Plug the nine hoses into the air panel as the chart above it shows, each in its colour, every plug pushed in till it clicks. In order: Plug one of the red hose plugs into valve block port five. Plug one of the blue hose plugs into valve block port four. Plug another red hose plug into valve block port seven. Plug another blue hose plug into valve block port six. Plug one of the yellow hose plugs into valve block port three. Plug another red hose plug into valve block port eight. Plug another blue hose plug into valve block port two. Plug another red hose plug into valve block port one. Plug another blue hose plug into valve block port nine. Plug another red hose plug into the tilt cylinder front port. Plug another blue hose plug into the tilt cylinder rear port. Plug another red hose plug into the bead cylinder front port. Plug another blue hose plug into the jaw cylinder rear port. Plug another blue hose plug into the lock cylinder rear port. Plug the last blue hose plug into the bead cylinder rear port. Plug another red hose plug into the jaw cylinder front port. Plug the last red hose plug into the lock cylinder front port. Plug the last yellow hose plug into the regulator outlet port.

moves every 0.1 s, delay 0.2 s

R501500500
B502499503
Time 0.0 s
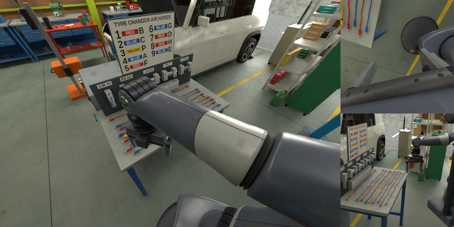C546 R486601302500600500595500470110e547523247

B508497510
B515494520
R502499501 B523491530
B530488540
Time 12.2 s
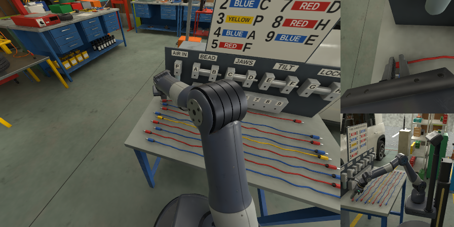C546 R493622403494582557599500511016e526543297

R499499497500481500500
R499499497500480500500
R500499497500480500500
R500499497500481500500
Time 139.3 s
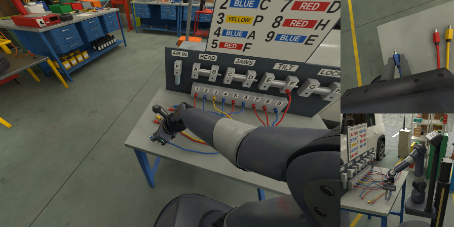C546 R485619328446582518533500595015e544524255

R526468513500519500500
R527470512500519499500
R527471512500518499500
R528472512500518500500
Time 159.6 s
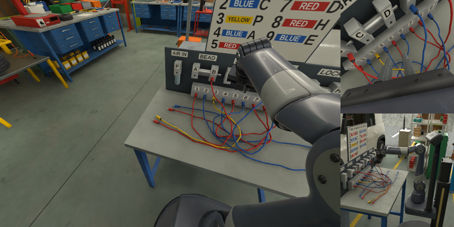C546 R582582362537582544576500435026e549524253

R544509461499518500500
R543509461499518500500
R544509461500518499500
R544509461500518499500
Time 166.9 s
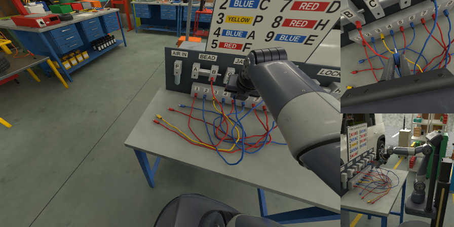C546 R569581355520582553594500465015e547524241

R505510542501499500500
R506515535
R507517528
R506515519
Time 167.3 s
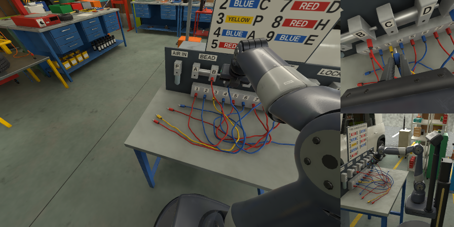C546 R570583374519582554594500467015e550525261

R505511512
R503505505
hold
hold
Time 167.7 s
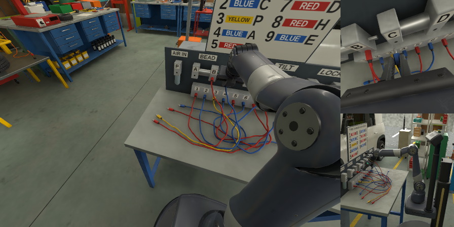C546 R573590385519582555595500468015e551527271

hold
hold
hold
hold
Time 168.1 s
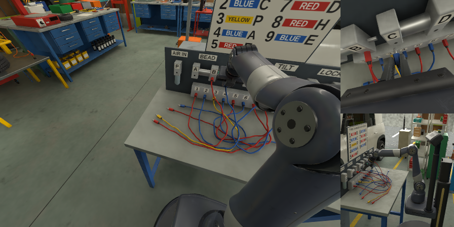C546 R573590386519582555595500468015e551527271

R501499498
hold
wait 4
R504499501500499500500
R507498503500498500500
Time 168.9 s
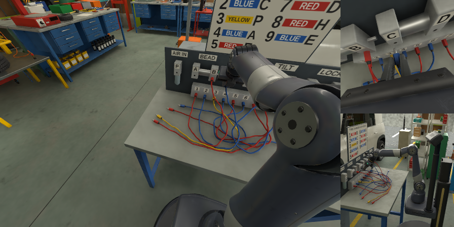C546 R573590385519582555595500468015e551527271

R506498504
R503499505
R503500506
R503499507
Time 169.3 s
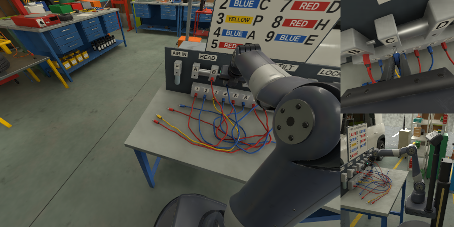C546 R575590387518582555595500469015e552527272

R503499508
R504500510
R504500510
R504500510
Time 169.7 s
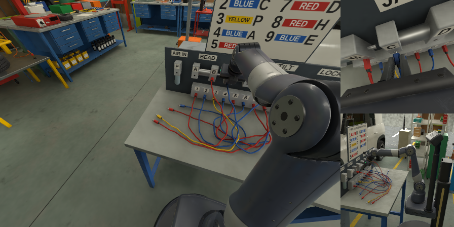C546 R576590390518582555595500469015e553528276

R503500508
R502500506
R501500502
R500500499
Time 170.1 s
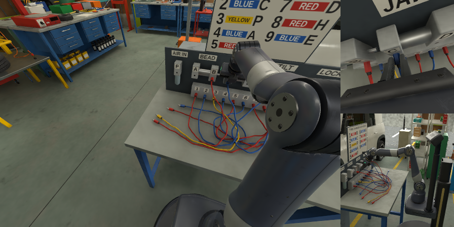C546 R577590392517583554595500469015e553529279

R500500498
R500500498
hold
hold
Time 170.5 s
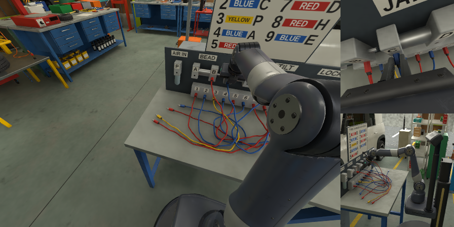C546 R577590391518582555595500469015e553529277

R500500498500500500515
R500500498500500500511
hold
hold
R499496497
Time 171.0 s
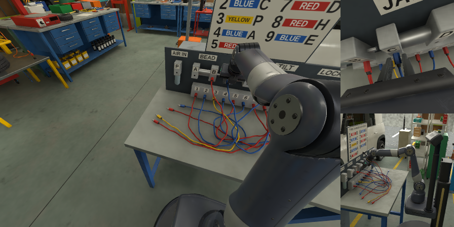C546 R577590391518581555595500469026e553529276

R498489492
R498479482500501500500
R499469471500503500500
R509471465500507500500
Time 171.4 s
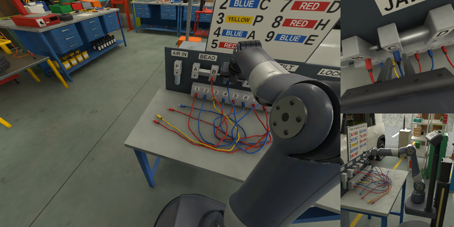C546 R576587389518582555595500469026e552528275

R525482464500514501500
R537495467499518501500
R541501471499519500500
R541504472500520499500
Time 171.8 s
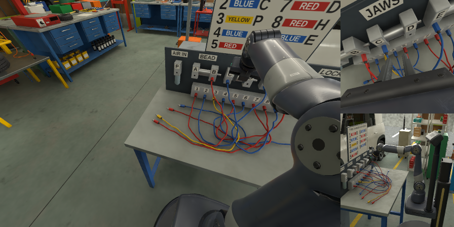C546 R581577376524582553591500458026e551525263

R541504473500520499500
R541503473500519500500
R542504473500520500500
R542504472500520500500
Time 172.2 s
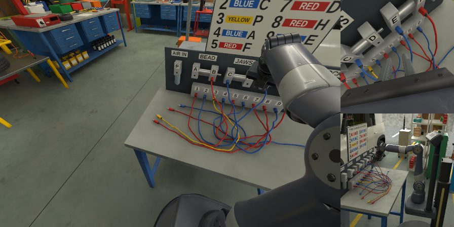C546 R600579362539582542573500432026e552524258

R541504473499519500500
R540504473499519500500
R541504473500520499500
R541504472500520499500
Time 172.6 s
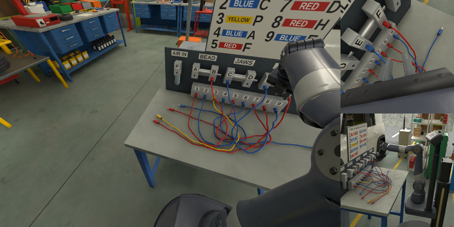C546 R618581351549582529550500414026e553524258

R541504473500519500500
R540504473500519500500
R540504473499520500500
R540505473499519499500
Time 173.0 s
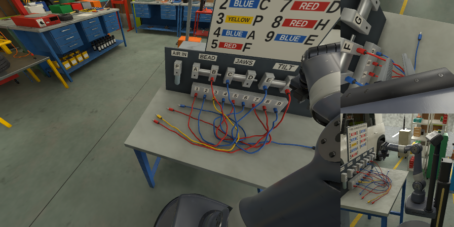C546 R636583339555582513523501403026e557525261

R540508473500518499500
R538514475500517499500
R533524478500515500500
R525532483500510500500
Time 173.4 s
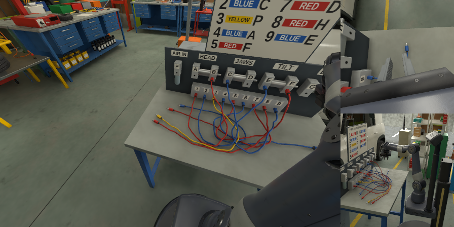C546 R654586327557582497494500400026e564527266

R517536488500506499500
R512537493
R508537495
R506537495500500500500
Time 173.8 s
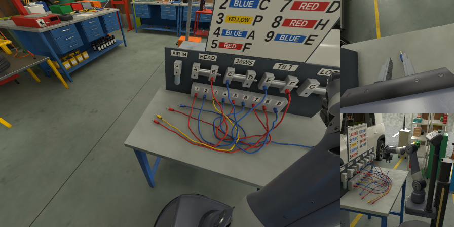C546 R663598321556582489481500402026e572530270

R505537496
R505532497
R503523497
R502513498
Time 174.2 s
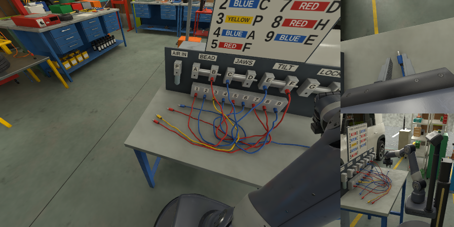C546 R666617319556582489481500402026e577533273

hold
hold
R499499499
hold
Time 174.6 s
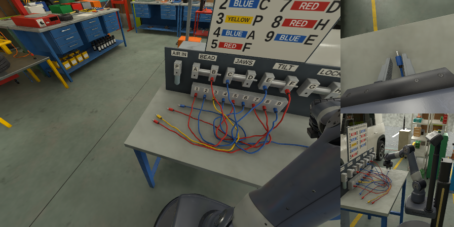C546 R667622318556582489481500402026e579534275

R499502500
R500506500
R500510500
R500513500500501500500
R499513500
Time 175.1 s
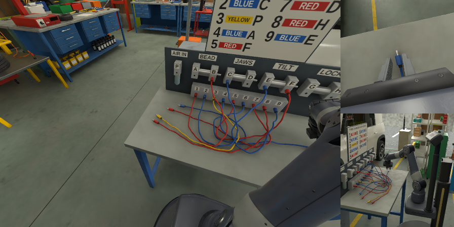C546 R667623319556582489481500402026e579534275

R499511499
R499506499
hold
R500500500
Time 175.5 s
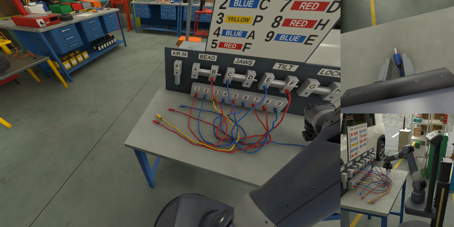C546 R667628319556582488480500402026e581536277

R500500500500500500473
hold
hold
hold
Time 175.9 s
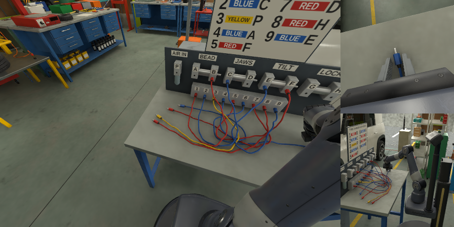C546 R667629319556582488480500402025e581536277

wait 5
R499500500
hold
hold
hold
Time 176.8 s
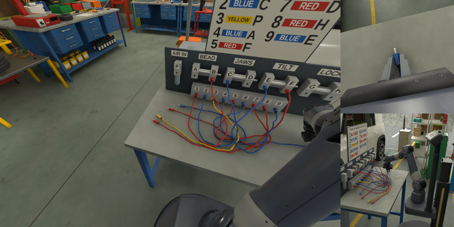C546 R667629319556582488480500402015e581536277

R500492499
R499482499500499500500
R499468500500496500500
R498460501500493500500
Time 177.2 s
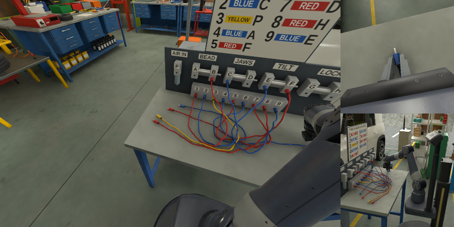C546 R667627319556582489480500402015e581536277

R497459502500488500500
R497463503500484500500
R497465504500482500500
R497467504500481501500
